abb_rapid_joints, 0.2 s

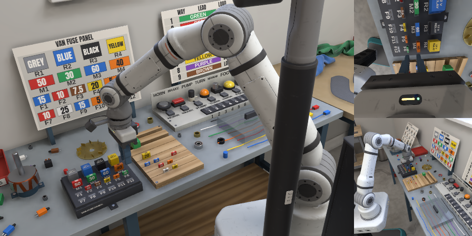R joints -55 27 101 0 52 125, 359 435 88, -1 0 -100, 94 34 -1, 18. Torso joints 447. Camera -521 417 725, 85 -14 -50, -20 -98 -5
MoveAbsJ [-55.4,26.6,101.1,0.4,52.4,125.2], vmax, fine, tool0;
g_MoveTo 18.2;
Set_torso [447.1];

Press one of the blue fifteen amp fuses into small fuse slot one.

MoveAbsJ [-50.5,25.2,106.0,0.1,49.1,120.5], vmax, fine, tool0;
